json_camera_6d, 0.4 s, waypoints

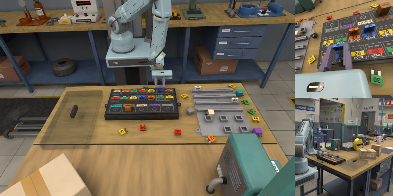R 50 -59 904, -1 88 -48, -100 1 4, 26. Base. Camera 1485, -5 -75 -66
{"arm": {"position": [0.050, -0.059, 0.904], "rotation": [-0.044, -0.476, -0.879, -0.999, 0.014, 0.043], "gripper": 0.026}, "base": [0.000, 0.000, 0.000]}

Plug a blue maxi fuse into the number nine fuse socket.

{"arm": {"position": [0.051, -0.052, 0.909], "rotation": [-0.042, -0.475, -0.879, -0.999, 0.018, 0.038], "gripper": 0.016}, "base": [0.000, 0.000, 0.000]}
